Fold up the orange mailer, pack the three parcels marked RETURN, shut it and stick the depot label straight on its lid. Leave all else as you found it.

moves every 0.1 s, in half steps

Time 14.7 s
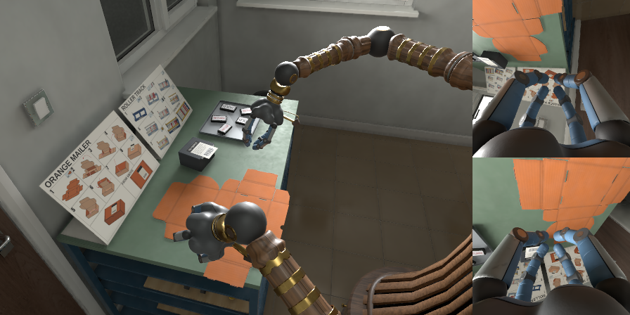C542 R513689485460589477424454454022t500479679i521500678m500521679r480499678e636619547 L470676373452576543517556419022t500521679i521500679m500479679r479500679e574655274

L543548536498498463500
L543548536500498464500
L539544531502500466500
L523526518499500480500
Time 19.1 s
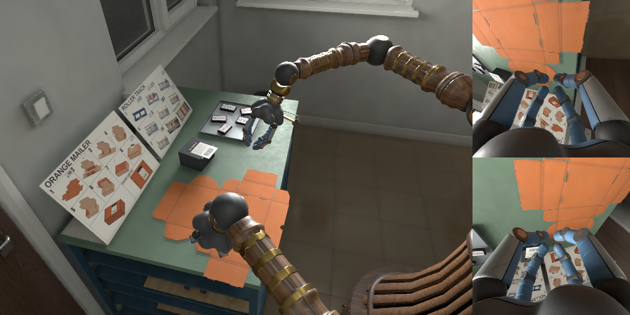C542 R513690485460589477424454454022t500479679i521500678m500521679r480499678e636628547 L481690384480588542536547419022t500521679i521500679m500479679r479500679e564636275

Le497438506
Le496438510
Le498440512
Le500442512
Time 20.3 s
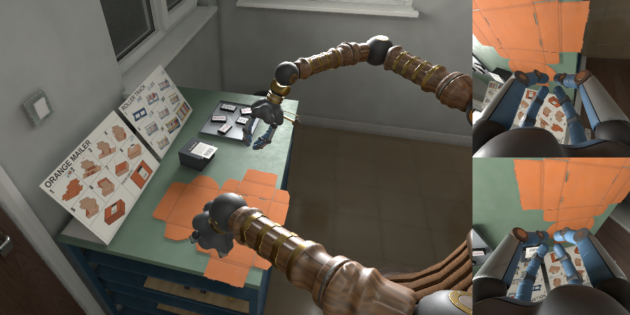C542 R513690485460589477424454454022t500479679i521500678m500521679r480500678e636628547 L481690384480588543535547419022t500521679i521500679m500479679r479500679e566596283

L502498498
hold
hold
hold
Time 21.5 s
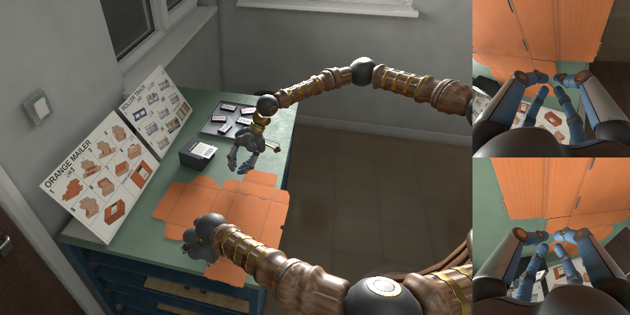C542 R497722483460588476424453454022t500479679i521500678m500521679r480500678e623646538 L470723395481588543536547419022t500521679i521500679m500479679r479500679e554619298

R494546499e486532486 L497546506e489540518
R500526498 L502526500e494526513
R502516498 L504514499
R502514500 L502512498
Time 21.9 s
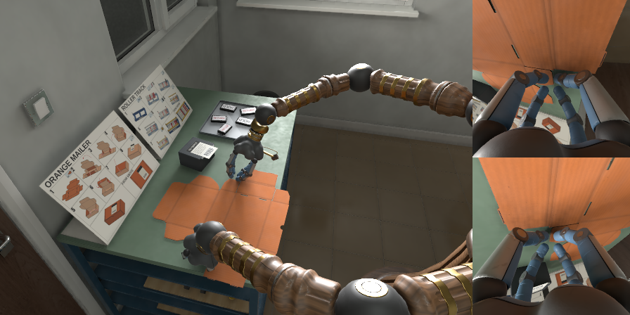C542 R496730483459588477425453454022t500479679i521500678m500521679r480500678e622651536 L469730395480588543535547419022t500520679i521500679m500479679r479500679e553624300

R502508500 L502508500
Rt500498501
Rt500497502 Lt500504502
Rt500496502
R503502496 Lt500505503
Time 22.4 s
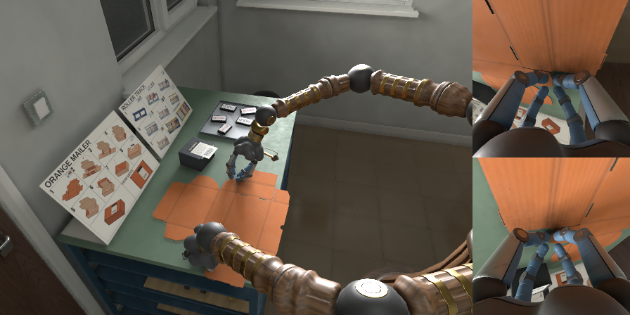C542 R497731483459588477425453454019t500482677i521500678m500521679r480500678e622651536 L469731395480588542536547419019t500518677i521500679m500479679r479500679e553625300

R504500490t500495503 L507500505t500506503
R509498483t500494503 L517500509
R521498481500498500500t500494503 L530500503500498500500t500507503
R536500482500496500500t500494503 L542500493t500507504
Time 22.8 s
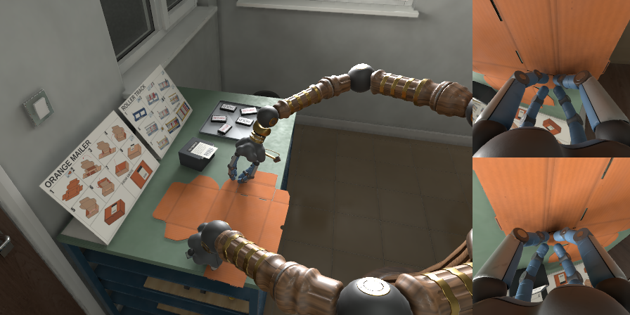C542 R499730480459588477425453453021t500481678i521500678m500521679r480500678e623651537 L473731396479588542536547419020t500518678i521500679m500479679r479500679e553623299

R546500481500496500500e518500513 L549498488500496500500t500508504e509474483
R548500482500496500500t500494503e518498513 L553500485e508468487
R541502485500496500500e516502511 L551502486500496498500e508472489
R535502488500496500500t500494502e511504508 L547504488500496498500t500507503e508478489
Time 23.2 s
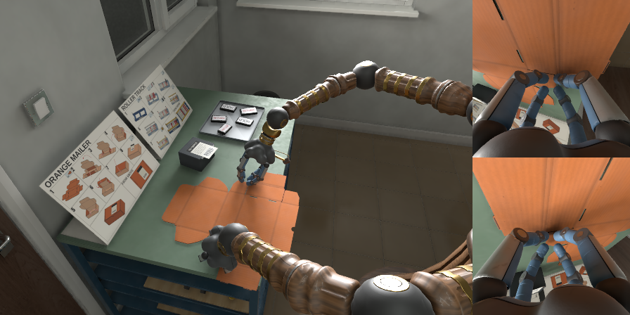C542 R508730477459588476427453451021t500480679i521500678m500521679r480500678e628650541 L483730393478588542539547421021t500520679i521500679m500479679r479500679e556614296

R528502489498496498500 L538504488e505484495
R524502490 L530504491500498498500e502492498
R515502492 L526504492e503500492
R509500497 L528502492e502508490
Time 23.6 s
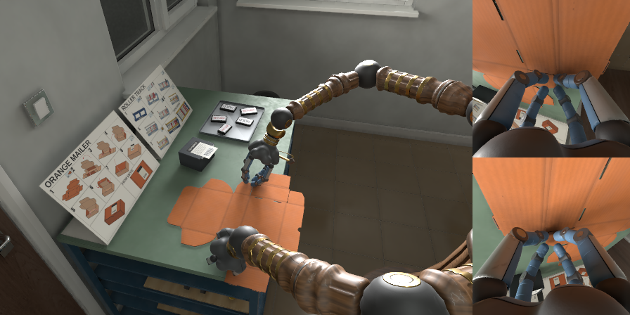C542 R511730476460588475427453451022t500479679i521500678m500521679r480500678e630650542 L489730391478588542540547421021t500520679i521500679m500479679r479500679e558609294

R502488502 Lt500508503e499510496
R497472506 L507500497t500508503
R492462509t500500501 L498488498e500518490
R494464509t500504498 L495474495e503516484
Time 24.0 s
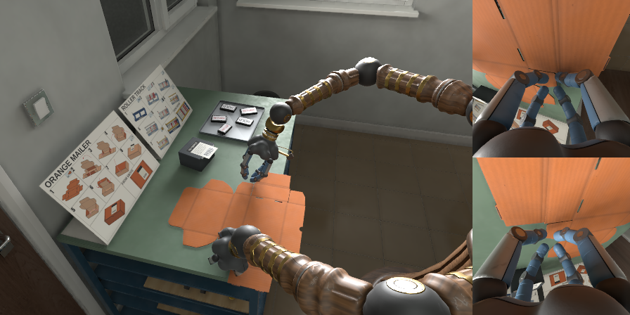C542 R510725477460588475427453451026t500475681i521500678m500521679r480500678e630648543 L489729391478588541540547421027t500526681i521500679m500479679r479500679e558609292

R497476504 L491464492e504506487
Rt500503498 L491462494t500496498
L494476497t500494498
Rt500501500 L498492498t500494498
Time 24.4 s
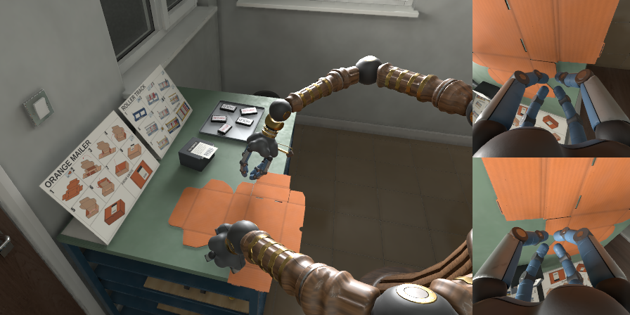C542 R510723478460588475427453451023t500479679i521500678m500521679r480500678e630646543 L488723390478588541540547421025t500524680i521500679m500479679r479500679e560608289

hold
hold
R502498500493504495500t500497500i504500500m500503500r496500500 L520500526499500508500t500497500i497500500m500503500r503500500
R501496504484508487500t500491500i509500501m500509500r491500501 L536500549499500516500t500494500i495500500m500505500r505500500
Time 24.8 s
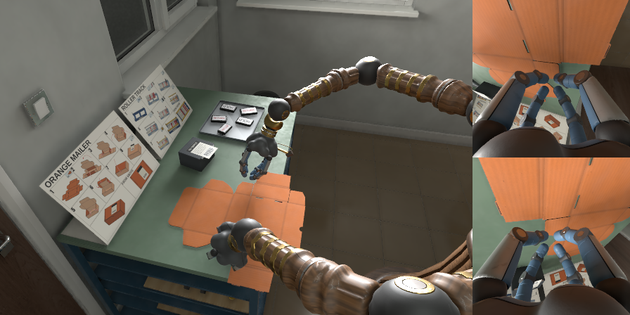C542 R510723477463589472424454454025t500478679i522500678m500522679r478500678e630647543 L490723393475587541538548421020t500520679i520500679m500480679r480500679e559606291

R503496509482508485500t500488500i512500500m500512500r488500500 L543500558499500518500i495500500r505500500
R503496507484508485500t500491500 L540500551499500516500t500494500i495500500m500505500r505500500e493458568
R501498504486508487500i505500500 L537502545500502512500t500494500i495500500m500505500r506500500e492502525
R500496502488508488500t500499500 L534502540500502512500t500494500i494500500m500505500r506500500e487544492
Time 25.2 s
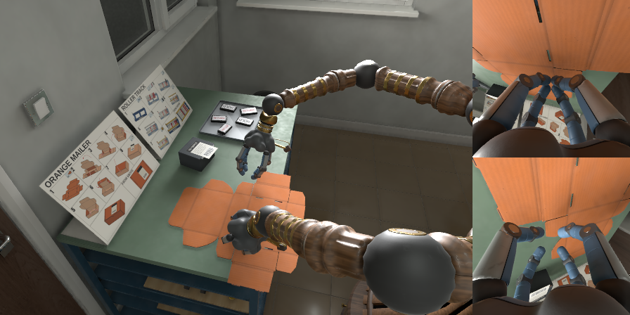C542 R510722479469588464418457463045t500467679i532500678m500532679r468500678e629650541 L497723403466585541532552421008t500513679i515500679m500485679r486500679e558596303

R500496502486508487500 L535502542500500514500t500494500i494500500m500506500r506500500e485566481
R501496504482510485500 L543502556499500518500t500494499i493500499m500506499r507500499
R503498509477512480500 L551502571498500522500i493500499m500507499
R502498511475514478500e477520480 L555502580500502524500t500493496i492500495m500507496r509500495
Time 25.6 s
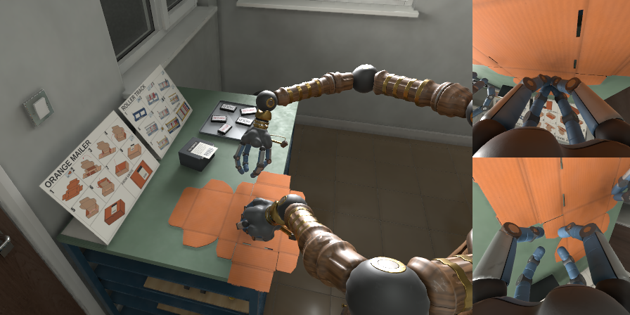C542 R511722480479585452409465478046t500467679i532500678m500533679r467499678e628653540 L507724418454579541524555420003t500510681i512500682m500488681r488499681e555611301

R501498508475514478500e479518480 L557502583500502524500t500492496i491500495m500509495r509501495
R501496506475514478500e481518481 L559502581500500524500m500508495
R503496509475514478500 L562504579500500526500i491501496m500508496r509501496
R503494509473514477500 L560504579500502526500e483556590
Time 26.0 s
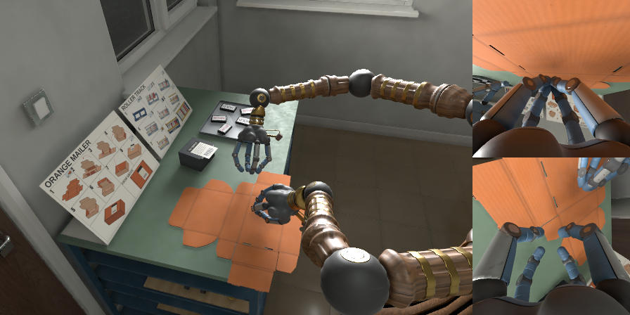C542 R511721482487578438403478494046t500467679i532500678m500533679r467500678e625657537 L519724436441569541512558420002t500510681i512499681m500488680r489499681e550625314

R503498507473514477500e485516481 L557508572500502526500t500493496i491500495r509500495e487552591
R503498507475514478500e476524474 L543516546503500531500t500494496e491562567
R501496508475512478500 L530520517507500532500e499568542
R501498504475512478500 L520522501508500528500i492500496m499508496r508500496e502560527
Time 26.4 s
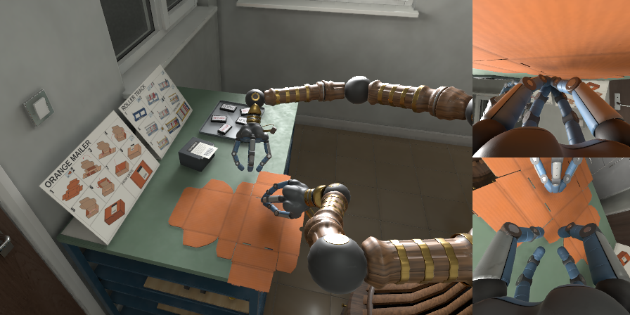C542 R511720483492567426400494505046t500467679i532500678m500533679r467500678e621662533 L526727445429556542500561421002t500510680i511499681m500488680r489499681e548636328

R501500504475514478500 L515526494507500521500
R503498505475514478500 L507522495504500513500
R505498507473514477500 L503518496501500508500
R503496507473514477500 L505508495503500517500i493500496
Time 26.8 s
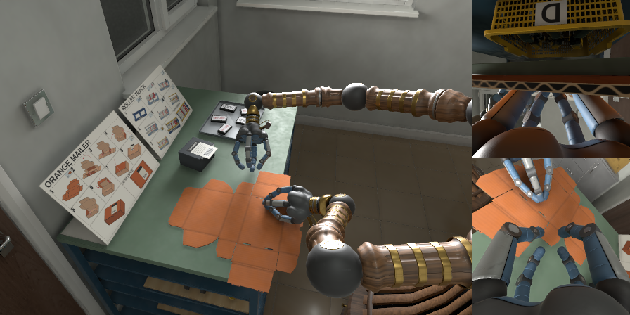C542 R512720485494550414403516516047t500467679i532500678m500533679r467499678e618667528 L528730445422544544492563423002t500509680i510498680m499488681r488499681e549645331

R503500505475514478500 L507506495506500527500t500495497
R503500507475514478500 L509504495507500532500m500508495r508500495e507544530
R503500505477512480500 L509504495508500534500t500484490i478502485m500524484r524500484
R502498500486508487500 L509506495508500536500t500474482i464502472m500538471r538500471e513566516
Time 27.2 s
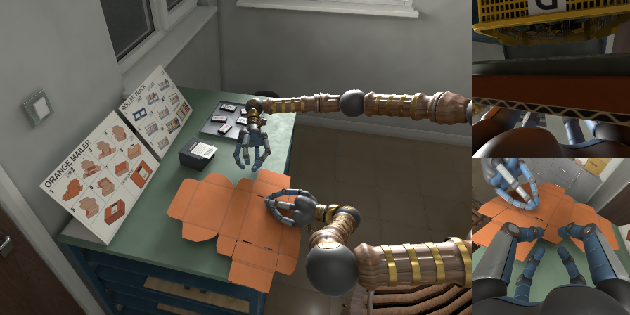C542 R512719486492537407408533521046t500467679i532500678m500533679r467500678e616672524 L529729444415525546479564426001t500509679i510498680m499488680r489499680e550653335

L509506495508500536500t500470478i459502465m501543465r543501464e518578503
L507506495510500536500r543501465e523584498
L507506495509500532500t500471479e523576498
R502498498 L503506496505498519500
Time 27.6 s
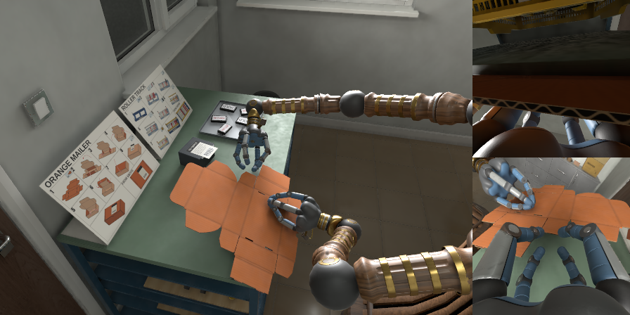C542 R512719486491535407409535522047t500467679i532500678m500533679r467500678e616672523 L531728444412500547463561430000t500507678i508497679m498489680r490499680e554668335

Lt500471479i459503466m501543466r543501465
L498506498
hold
L498506498500500502500
hold
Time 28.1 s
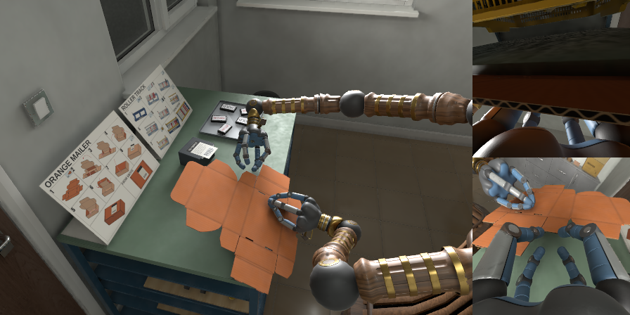C542 R512719486491535407409535522047t500467679i532500678m500533679r467500678e616672523 L531728444412498547462561431000t500507679i508497679m499489680r490499680e555670335

R503496496
R503496494
hold
L496506497
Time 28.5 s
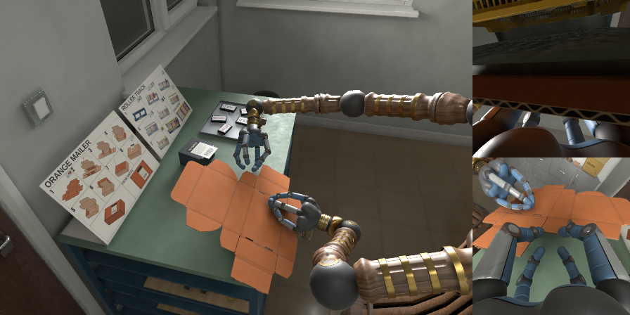C542 R512719486491535407409535522047t500467679i532500678m500533679r467500678e617672524 L531728444412498547462561431000t500507679i508497679m499489680r490499680e555670335

hold
hold
R497500481501500496500e486492487
R490502454499502492500e485498483
R485502435497504491500e487508482
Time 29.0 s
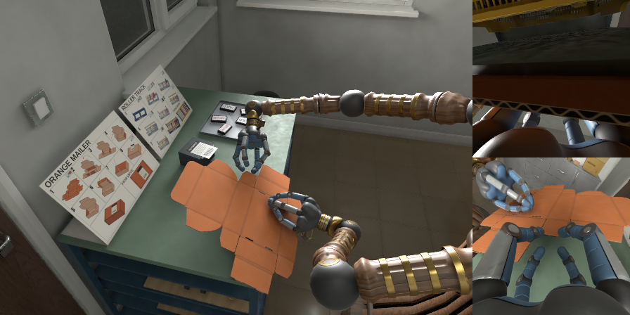C542 R510719482492535407410538522046t500467679i532500678m500533679r467500678e616672523 L531728444412498547462561431000t500507679i508497679m499489680r490499680e555670335

R485502431499502496500e489510482
R485498433
R485496433
R487496435
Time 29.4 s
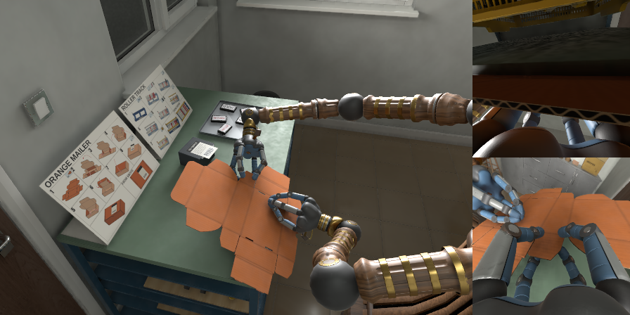C542 R507720467492535407411540522046t500467679i532500678m500533679r467500678e614674520 L531728444412498547462561431000t500507679i508497679m499489680r490499680e555670335

R489496435
R495492448502498511500e493500493
R503490472506492523500
R508486491509490532500
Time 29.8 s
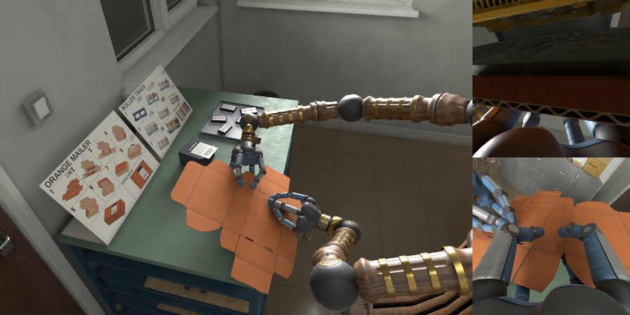C542 R505719457492536407407532521046t500467679i532500678m500533679r467500678e614675520 L531728444412498547462561431000t500507679i508497679m499489680r490499680e555670335

R511486496510490536500
R513486496510490536500
R513486496510488534500
R513486496510488534500e512496514 Lm502543465
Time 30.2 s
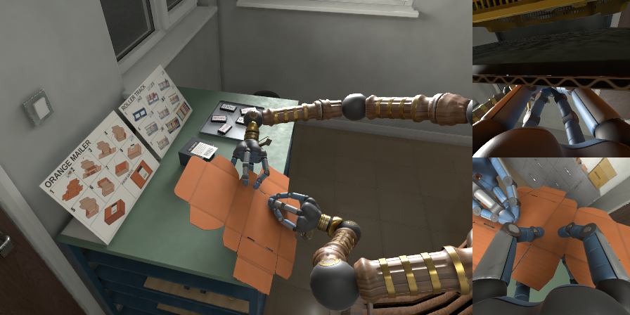C542 R507716456489541409401504514046t500467679i532500678m500533679r467500678e619676524 L532728444412498547462561431000t500507679i508497679m498489680r490499680e555670335

R513488494512488535500
R513490496515490533500 L492506499497500491500
R513494496515490533500 L488506500493500479500t500471479
R513494496515490533500 L486506500491500470500
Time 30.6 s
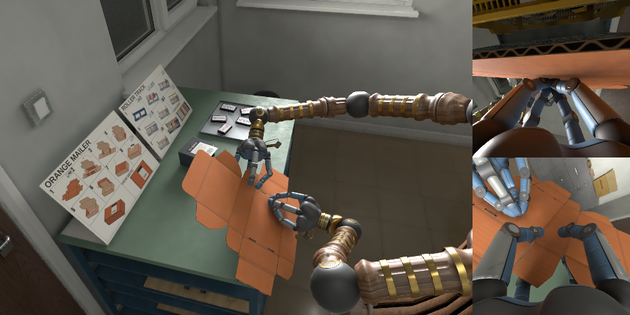C542 R510715456484546413403478506047t500467679i532500678m499534679r467500678e625677528 L531728444412505547466563430000t500506678i509497679m499489680r490498680e554668333

R513496494517490533500m502499500e520502515 L484508501490500466500
R513504494517490533500e520502515 L484512501490500466500
R513514494519490534500m505496499 L483514503490500466500
R513522494519490532500m505495498 L483518503490500464500e493468483
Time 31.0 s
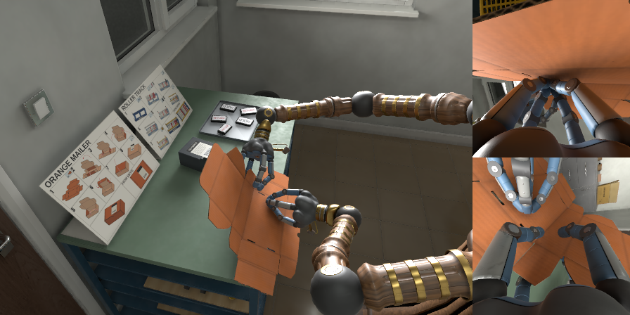C542 R512716456477552417412454495050t500467679i532500678m497536680r467500678e631679532 L530729444416529546482564426000t500505678i509496679m499488680r490498680e552661327

R513528494517492531500m506494498 L486518502490500464500e492464485
R512530492516494527500m507495498 L489516502492500474500e495476491
R509528493515496521500r501501500 L494514501496500487500e498492498
R507526493510496514500m507497499r502501500 L496512499
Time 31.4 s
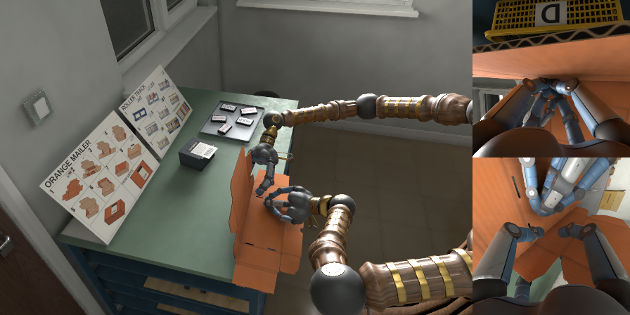C542 R513723455470555422423438486046t500467679i532500678m498532678r466500679e636683534 L528731445423546544493563423000t500506678i509496679m498488680r490498680e551655324

R507526495505498507500m507498499r501500500
R507526495503498505500
R505524493m506498500
R505518493502498500500 L522496491497496493500
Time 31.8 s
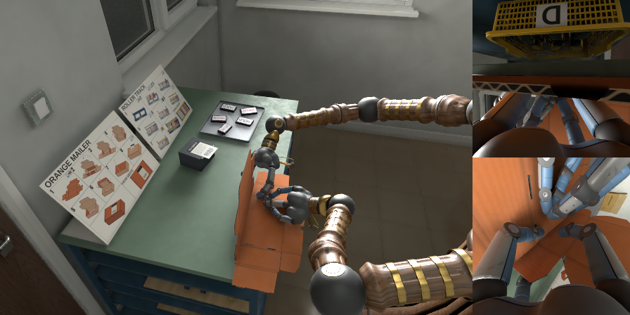C542 R514727455468555423426434484046t500469678i532500678m502534679r467500679e638686533 L528731445424547545494563423000t500506679i508496679m498489680r490498680e551655324

Rm503496499 L558478481493494483500e497484504
Rt500496502m502495499 L586472474491490478500e496484510
Rm501494498 L596484470490484478500e500504526
Rt500494502 L603498469490480478500e502524535
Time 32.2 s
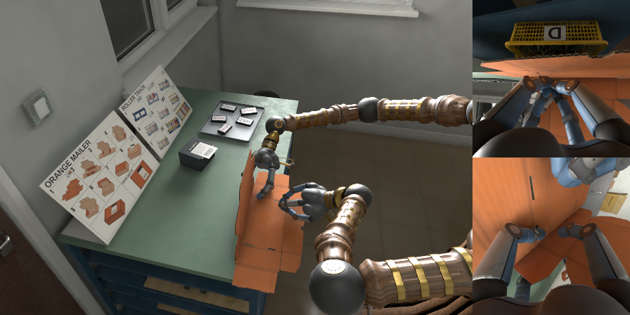C542 R514728455468556423426434483045t500471677i532500678m503535680r467500679e639686533 L542728440428558538506560420000t500506679i509497679m499489680r490498680e550654326

Rt500493503m501493498 L604502471490480478500t500477484i466503474m501536473r536501473e505532541
Rm500493498 L600506470488480478500t500483488i474502482m500528481r528501481e509540544
Rt500492503m500493498 L598512470488480476500t500489493i483502489m500519488r519500488e513548543
Rt500492503 L579538479491484482500t500495496i492501495m499509494r510500494e516552539
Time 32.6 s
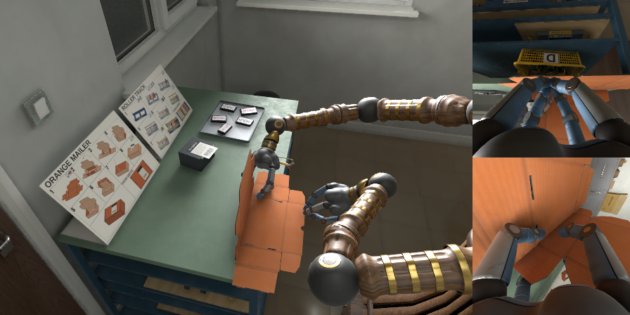C542 R514728455468556423426434483044t500470677i532500678m502534680r467500679e638686533 L567730433436574521530549418000t500508679i509497680m499489680r489499680e552662334

Rt500491503m499492497 L548574490t500497498i495500497m500506496r506499497e518554527
Rt500491504 L522598500498496500500i495500497e519552521
Rt500490504 L510604504502498502500m500507496r507500496e520550515
Rt500490504 L490594509502500502500t500496497m500507496r507500496e515538507
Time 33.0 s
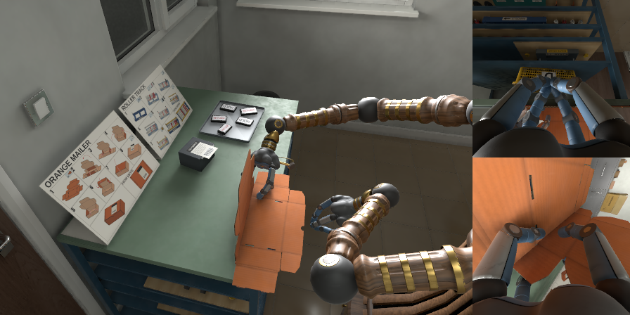C542 R514728455468556424426434483044t500470678i532500678m501534679r467500679e638686533 L573746432436575516534547418002t500509679i511497680m499487680r488499681e556674340

Rt500489504m499492497 L465578512e510524500
L436554518500502500500e502504490
Rt500488504 L413528522e492484485
L426508516t500496498e492480487
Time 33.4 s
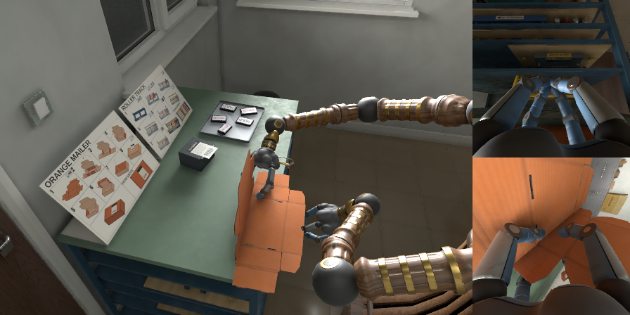C542 R514728455468556424426435482044t500470678i532500678m500533679r467500679e638686533 L560762436435574516533547418003t500509679i511497680m499487680r488499680e557676340

R505512495t500487504 L466498507i495501497e495490491
Rt500487505 L494496499502500500500r506500496e499498496
hold
Rt500486505
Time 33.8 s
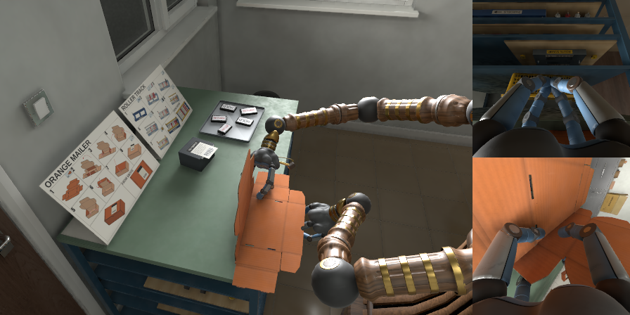C542 R514728455468556424426435483044t500469678i532500678m500533679r467500679e638686533 L556763437435574517533547419003t500509679i511498680m499487680r488499680e557675339

Rt500486505 L500482500i495500497m500506497
Rt500485505 L500456502500498500500
L499440504500496500500t500497498e489472504
Rt500484505 L497436504500496500500e489470506
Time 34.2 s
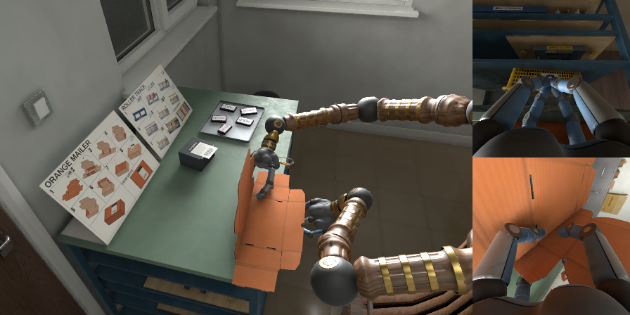C542 R514727455468556424426435483044t500469678i532500678m499532679r467500679e638686533 L556757438435574516534548419002t500509679i511498679m499487680r488499680e555672339

L495434503500496500500r506500497e489470502
Rt500482506 L491434503e490470498
Rm502494497 L488436502498498498500e490468498
Rt500481506 L488436502e490468496
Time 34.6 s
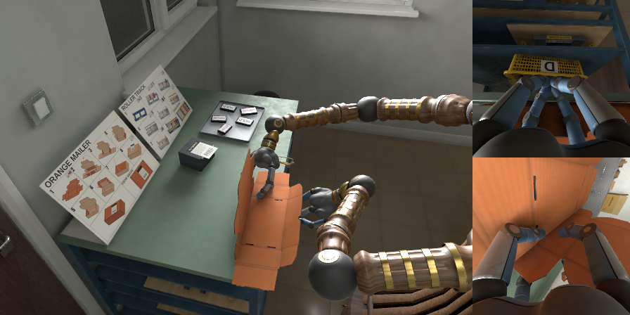C542 R514727455469556424426435482042t500470678i532500678m499532679r467500679e638685533 L554742438435574515536548420003t500510679i511498679m499488680r488499680e553665339

Rt500480506 L485436504500498500500m500505497e490466496
L485440506i495500497e492468501
Rt500479506m503495497 L485442506e492470499
Rt500479506m502495498 L483444507502500502500i495500497m499504497r505499497e494472499
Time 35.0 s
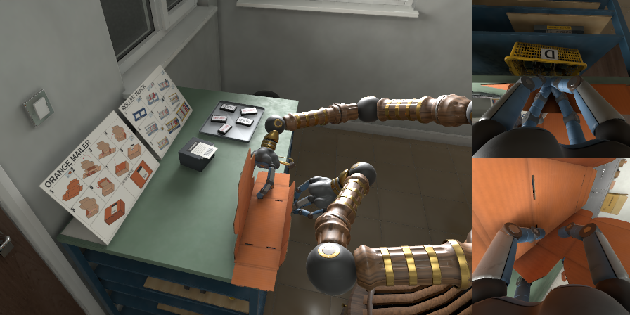C542 R514727455468556424426435482043t500470678i532500678m499532678r467500679e638685533 L552731440434574514536547420002t500510679i512498679m500488679r488500680e551658339

L474456508503498509500i495500497e495478503
Rt500480506m502496498 L464472508504498515500t500497497e497484506
Rm502496498 L460488507505500519500i496500497e499490506
L461498506505500521500r504498498e499492506
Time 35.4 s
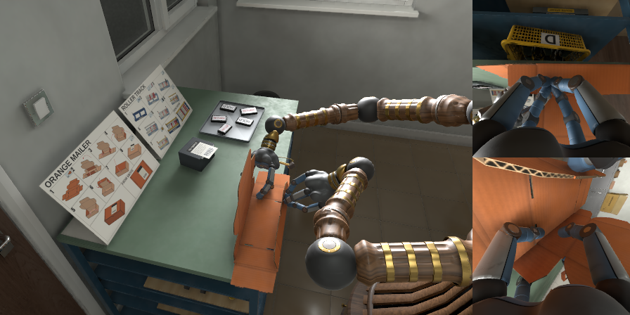C542 R514727455468556424426435483044t500468678i532500678m500532678r467500679e638686533 L545723442428568516532552421003t500511678i512499679m499488679r489500679e551654340

Rm502497499 L467502505503500519500m499504498
L473502506504500513500t500504500i503501500m499497500r497498500
L477504504503500509500t500502500i501501501m499500500r499498501
L480506501501500508500t500502500m499500500
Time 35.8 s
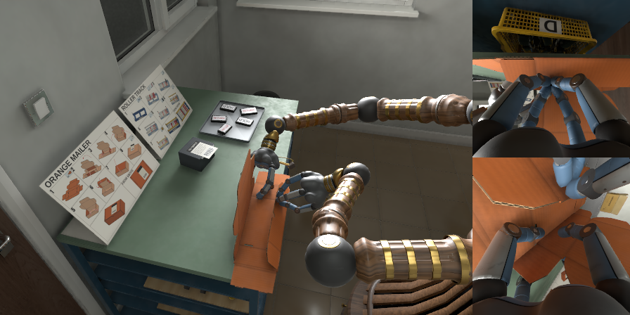C542 R514727455468556424426435483045t500468678i532500678m500532679r467500679e638686533 L539723443421559517526557422007t500513678i513500678m499486679r487499679e551654341

L486504500t500502500i501500501m499500500r500498500
L490502498502500502500t500501501i500500501m499502500r503499500
Rm502497499 Li499499501m500503500r504500499
Lt500505501i499499501
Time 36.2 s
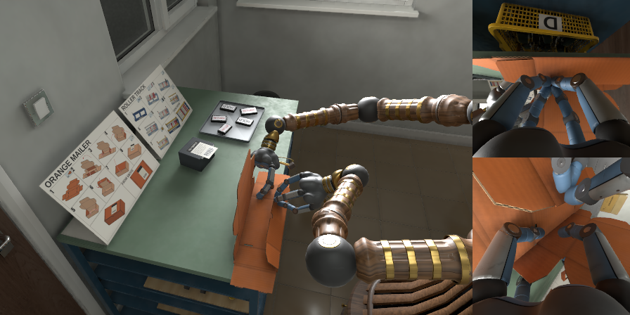C542 R514727455468556424427434483045t500468678i532500678m500532679r467500679e638686533 L538723444420558518525558422007t500513678i511500679m499486680r487499681e551654341

Lt500505501i498500501m500505499r505500499
Lt500503500i498500500r503500498
L494504497t500490495i486500490m500518488r518500488
Lt500480488i472500478m500532476r532500475
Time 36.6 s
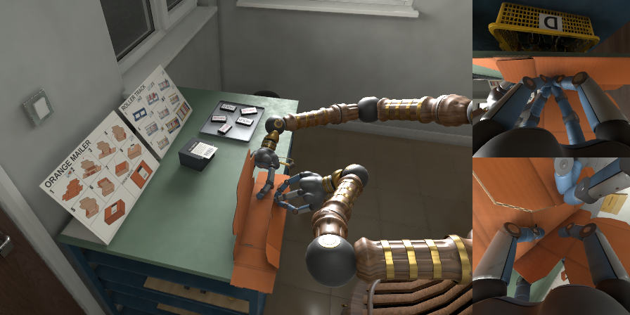C542 R514727455468556424427434483045t500468678i532500678m500533679r467500679e638686533 L538723444420558518525558423006t500514677i509500678m499488680r490501679e551654341

Lt500474483i464500469m500540466r539499467
Rt500481506m503497499
Lm500538468
Li465500471m501539468r538499469
Lt500477484
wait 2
Lt500480486i469500475m500535472r534500473
Lt500486490i476501482m499527480r526500480
Lt500491495i484501489m499519487r518501488
Lt500498498i493502495m499510493r509501494
Lt500487492i478501484m499525482r524501482
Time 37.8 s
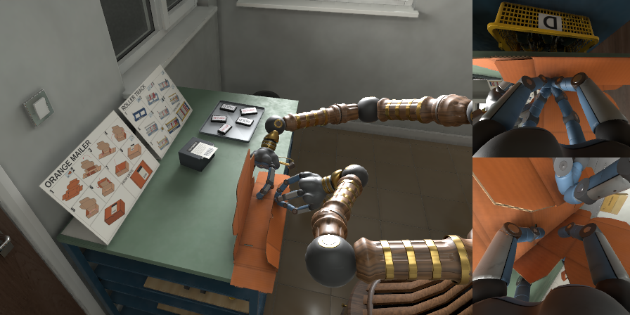C542 R514727455468556424426435483045t500468678i532500678m500533679r467500679e638686533 L537723444420557518525558422003t500512676i508500676m499489678r492501677e551655341

Lt500477484i465501471m499538469r537501469
Li465501471m500539469r538500469
Lt500477484
Rm503498499
Li466500471
Rt500482506 Lt500476484i465500471m501539469r538499469
Li465500472
L500500498t500481487i470501476m501534474r533499474
L513498496499500494500t500487491i477502483m501527481r525499482
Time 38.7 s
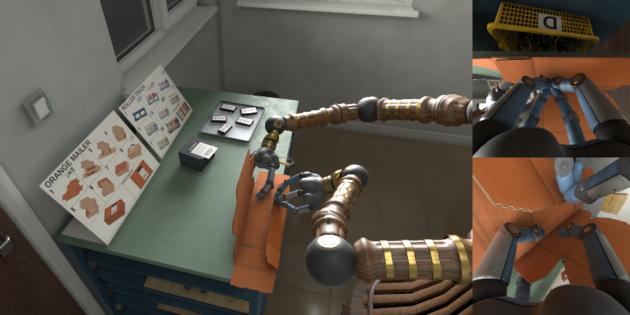C542 R514727455468556424426435483045t500469678i532500678m500533679r467500679e638686533 L538723443420558517525558422002t500511676i508500676m500489678r492500678e551655341

L530494493498500488500t500493495i485502490m501518488r517499489e499496496
L540494491497500481500t500485490i476502482m501528479r527499480e499498494
L542496489495500479500t500477484i465501471m501538469r537499469e499502492
L542500489495500483500t500476484m501538469e501508496
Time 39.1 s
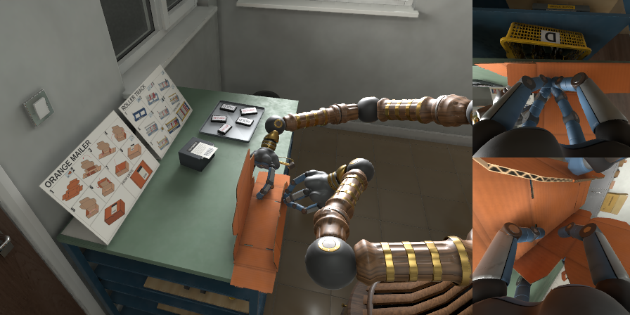C542 R514727455468556424426435483045t500469678i532500678m500533679r467500679e638686533 L545723442428567516532553421003t500512676i508501676m500490678r492501678e551654340

L542506489496500487500e502510500
Rm504497498 L545510485498500488500t500482489i473500480m501530478r529499478e503516494
L546512477500500486500t500494497i491500494m500512492r510499492e503516484
L532506465504504478500t500505502i507501501m500496500r493500500
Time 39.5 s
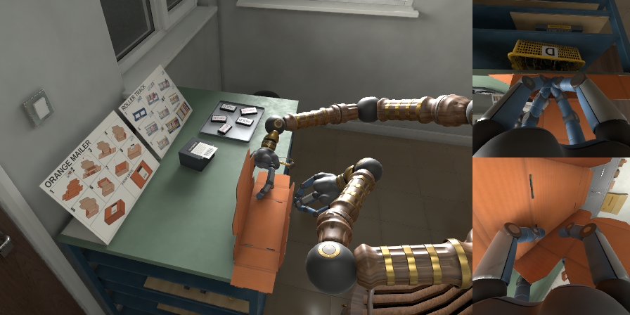C542 R514727455468556424426435483045t500469678i532500678m500533679r467500679e638686533 L556725438437576516537548420004t500512677i508500677m500488678r491500678e551657338

L512496451505506470500t500506502i510501502m500493501r490500501
Rt500481506 L499490443508508465500
L499490443508508463500r495500502
Rm504497499 L499492443508508463500i502500501m500499500e519498386
